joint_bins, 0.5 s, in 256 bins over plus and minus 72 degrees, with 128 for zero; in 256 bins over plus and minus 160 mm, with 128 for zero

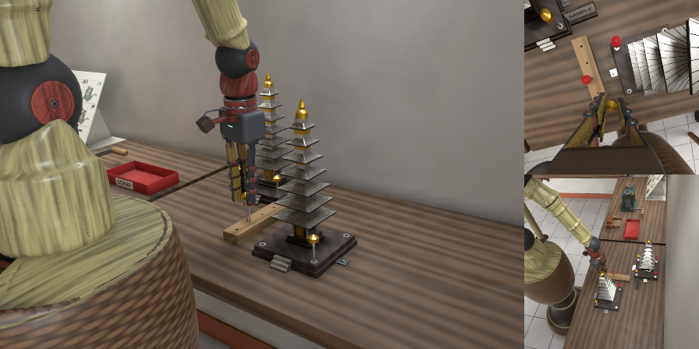R joints 0 -2 47 108 4 25 12, 443 9 126, 2 3 -100, -27 -96 -3, 20. Torso joints 253. Base. Camera -257 -604 514, 73 59 -35, 61 -79 -5

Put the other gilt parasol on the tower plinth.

140 128 133 129 136 121 108 0 128 128 128 128
